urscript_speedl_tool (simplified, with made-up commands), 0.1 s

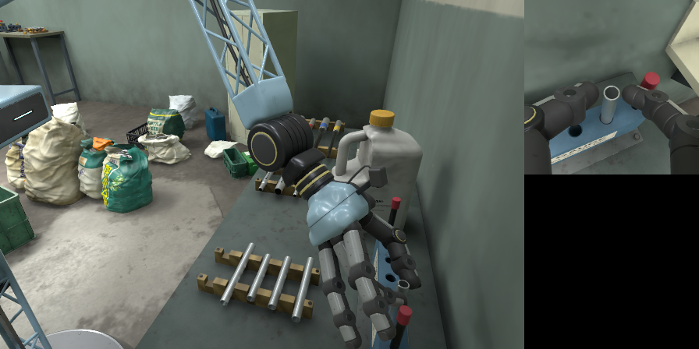R 195 366 329, 60 55 -58, -68 -4 -74, 22, tips 0 -25 175, 30 103 172, 0 21 178, -30 103 172. Camera 1364, 0 49 87, 100 0 0

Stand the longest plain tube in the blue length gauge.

speedl(in_tool([0.059, -0.001, -0.059, 0.03, -0.09, -0.20]), a=5)
rq_move(212)
set_thumb([0.000, 0.022, 0.006])
set_index([0.000, 0.036, -0.031])
set_middle([0.000, 0.000, 0.000])
set_ring([0.000, 0.047, -0.039])
